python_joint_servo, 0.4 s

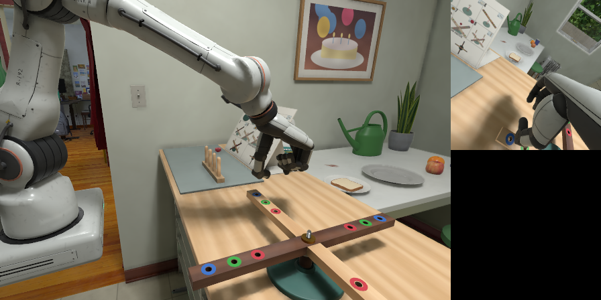R joints 29 13 106 27 41 -63, 631 -194 119, 1 9 -100, 100 -1 1, 27, tips 23 33 154, 23 100 156, 9 62 105, -14 57 94, -31 55 84. Torso joints 471. Base. Camera 247 -665 367, 42 86 -28, 90 -43 1
arm.servo_j([0.500, 0.221, 1.846, 0.473, 0.711, -1.095])
arm.gripper.move(0.027)
arm.move_thumb(0.023, 0.033, 0.154)
arm.move_index(0.023, 0.100, 0.156)
arm.move_middle(0.009, 0.062, 0.105)
arm.move_ring(-0.014, 0.057, 0.094)
arm.move_little(-0.031, 0.055, 0.084)
torso.move(0.471)
base.move(0.000, 0.000, 0.000)

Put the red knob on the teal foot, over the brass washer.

arm.servo_j([0.305, 0.209, 1.864, 0.419, 0.620, -0.907])
arm.move_middle(0.008, 0.062, 0.105)
arm.move_ring(-0.014, 0.057, 0.093)
arm.move_little(-0.030, 0.055, 0.084)
